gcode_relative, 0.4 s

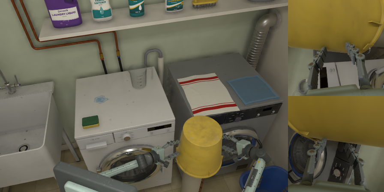R 481 -699 792, 79 33 -52, 52 8 85, 60. L 514 -431 779, 35 -88 -31, -48 12 -87, 60. Camera -186 -160 1887, 72 -11 -68, -20 -98 -5

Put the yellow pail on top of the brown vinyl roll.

T1 G91 G1 X-0.7 Y-3.0 Z-12.2 A0.0 B0.0 C0.0 S60.1
T2 G91 G1 X0.8 Y4.0 Z-12.3 A0.1 B-0.2 C-0.1 S59.1
